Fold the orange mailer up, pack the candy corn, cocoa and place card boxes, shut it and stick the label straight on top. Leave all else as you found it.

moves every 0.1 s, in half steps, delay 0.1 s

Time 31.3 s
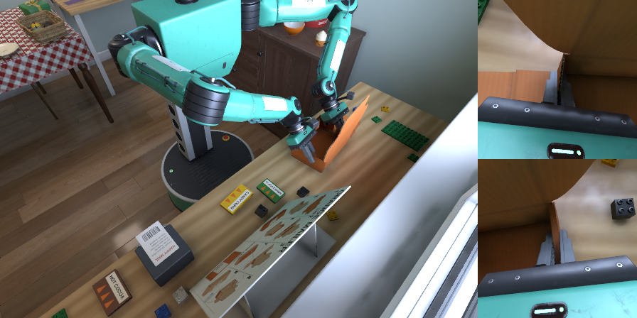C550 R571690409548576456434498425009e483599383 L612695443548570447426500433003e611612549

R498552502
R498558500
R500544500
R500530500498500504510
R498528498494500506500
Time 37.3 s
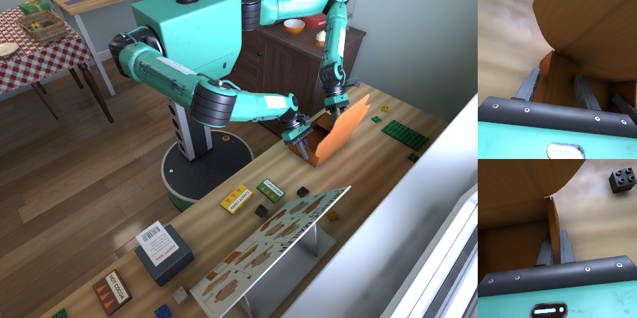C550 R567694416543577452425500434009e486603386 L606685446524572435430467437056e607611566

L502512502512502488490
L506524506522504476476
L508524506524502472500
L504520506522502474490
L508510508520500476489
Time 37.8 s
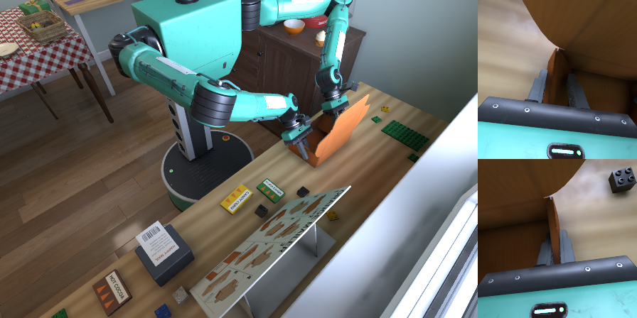C550 R567694416543576452425500434009e486603386 L608689447536576446425490435024e609612559

L506502508518500480500
L506500506512500486486
L504500504
hold
hold
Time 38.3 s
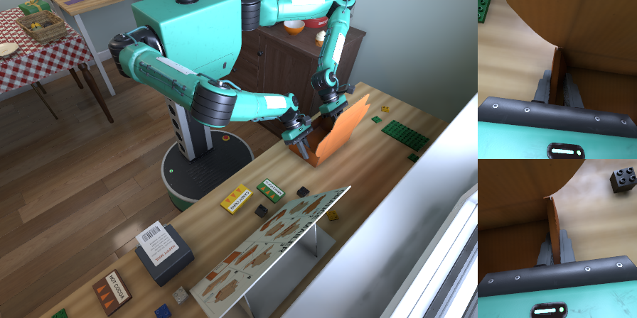C550 R567694416543576452425500434009e487603386 L608689448542576451424501435020e610612556

hold
hold
hold
hold
hold
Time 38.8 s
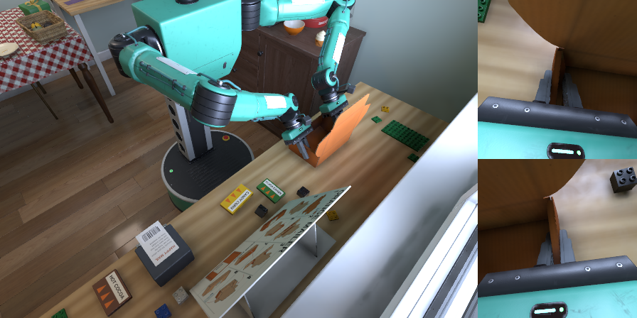C550 R567694416543576452425500434009e487603386 L608689448542576451424500435018e610612556

hold
L504496504
L504492504
hold
L500496500504500496493
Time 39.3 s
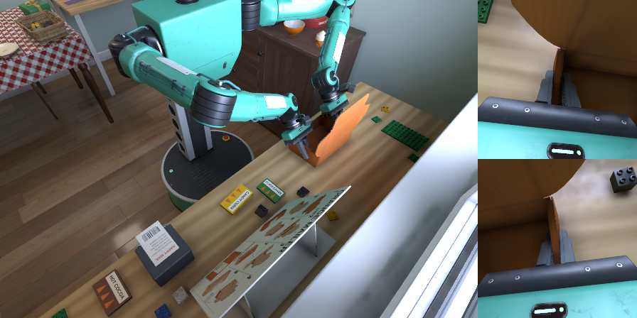C550 R567694416543576452425501434009e486603386 L609689448542577452424501435013e610611556

L500498500
hold
hold
hold
L500516500500500500510e502500490
L498530500498500502500
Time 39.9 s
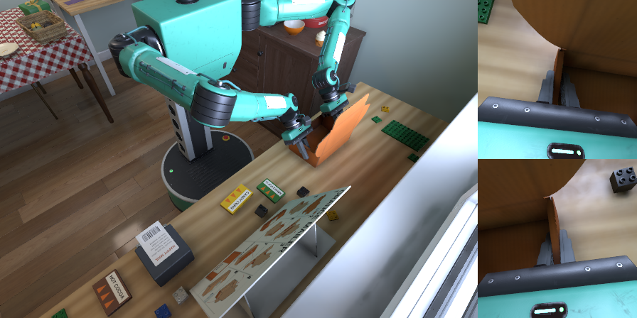C550 R567694416543576452425500434009e486603386 L609690448542577452424501435023e610611556

L500520500502500496500
L500500502506500492486
L500492504
L502492504500498498500
L498496500500500500497
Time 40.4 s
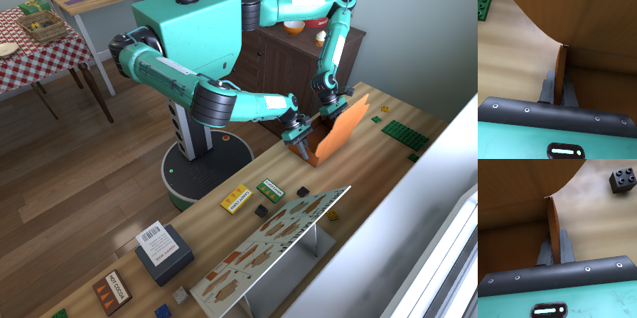C550 R567694416543576452425501434009e486603386 L609692448544577453424503435010e610612554

L498496500500500500500
hold
hold
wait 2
L498514500502502498500
L500528502
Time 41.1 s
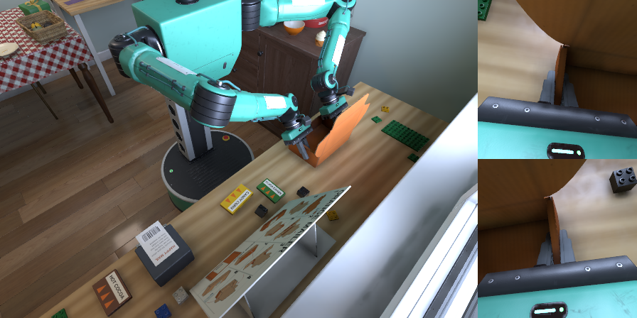C550 R567694416543577452425500434009e486603386 L609693448544576453424503435010e610612554

L500534504504500496505
R498502500500500500510 L500540504
R496512498496502504507 L500536504504500498500
R496524496494504508500 L502530504504498496510
R496526494492502510500 L504528506506498492506
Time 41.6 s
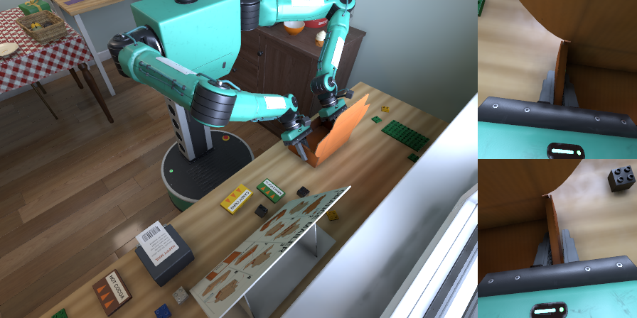C550 R566695416540577450424497435016e488604388 L609695448543578454424504435020e611613553

R494526492492502510506 L506526504504500488500
R492526490490502510500 L508524504504500484505
R494522490488500510500 L508522504504498484500
R498512494492500500500 L504514502498498492500e500508492
R504500496500502490500 L498502496488498502500e498504508
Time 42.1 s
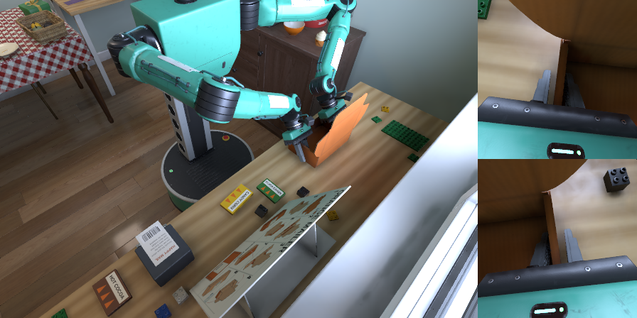C550 R565696415534578448425489435023e490604389 L609695449547578459424512436023e611613550

R506490500504502482500 L496492494482498508500
R508482500506502480500 L496484494482500510500
R504484502504500486500 L496484496488500506500
hold
hold
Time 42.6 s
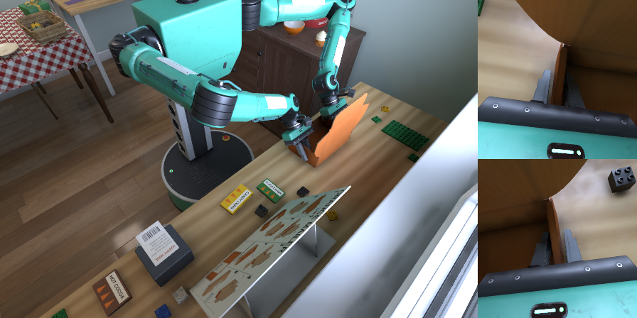C550 R567694415542577451424500435022e486603386 L609693448541577452424500435023e610612555

hold
R486468516504500502500 L486466516502500502500
R472436530508500506500 L472434532506500506500
R465418537510500506500 L465418539508500506500
R463422535510502506500 L463424535510500506500
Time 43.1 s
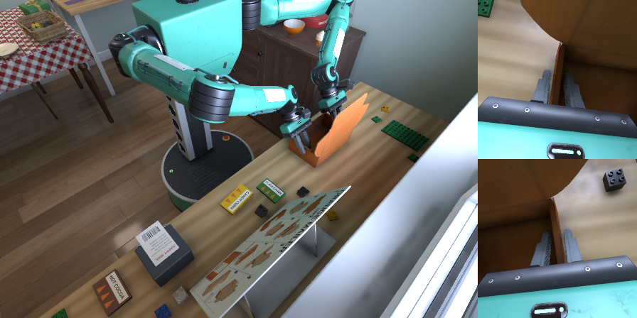C550 R563683420540580455424501435022e484596385 L604682453539580454424500435023e609608562

R454432523514514500500 L458440523512506504500e496470516
R440442509518526494500e458470471 L448460511512514500500
R428450491522532490500e445478461 L440470497512516498500
R424456479522532490500 L438474487512516500500
R422466469520532492500 L440480479512518500500
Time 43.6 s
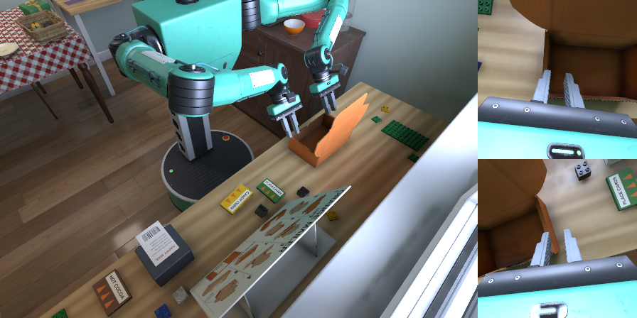C550 R547668421534585461413514453022e472588376 L591671455533585459418505443023e609602559

R423470461520534492500 L440484475510518500500
R425474457520536492500 L440486471510518498500
R427476455520534492500 L440488469510518498500
R427480453518534494500 L441490467510518500500e505476426
R427482451518534494500 L443490465510518500500
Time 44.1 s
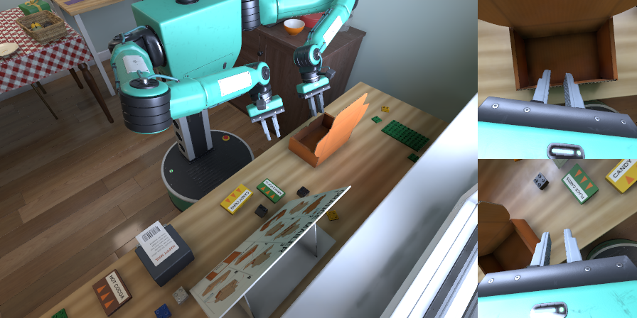C550 R528661410529590467404526486022e449588364 L576668447527588462409510459023e611598542

R427484449518536494500 L445490463508518500500
R427486447518536494540e396504476 L445492463508518500500
R429486445516536494540 L445494463510520500500
R429488445516536496540 L445496463510520500540
R431490445516536496540 L447496461508518500540e487484426
